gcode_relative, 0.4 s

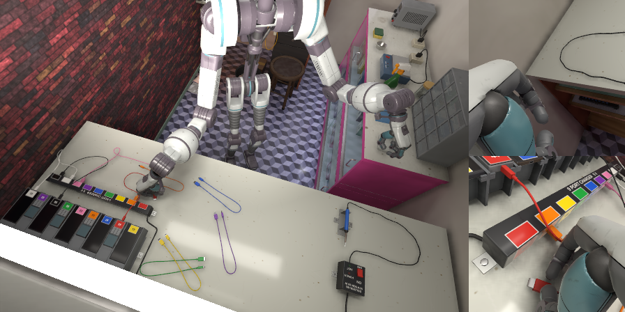R 540 -626 4, 12 12 -99, -18 -97 -14, 1, tips 25 43 132, 26 75 135, 9 54 92. L 620 482 203, 0 1 -100, -94 -34 -1, 2, tips 24 -42 133, 27 -75 135, 9 -54 93. Base. Camera 1010 -382 1102, -48 15 -86, 22 97 5

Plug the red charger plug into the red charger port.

T1 G91 G1 X0.2 Y6.2 Z-1.6 A0.0 B0.0 C0.0 S5.4
T1 M100 (thumb) -0.6 -1.2 0.6
T2 G91 G1 X0.0 Y0.0 Z0.0 A0.0 B0.0 C0.0 S2.6
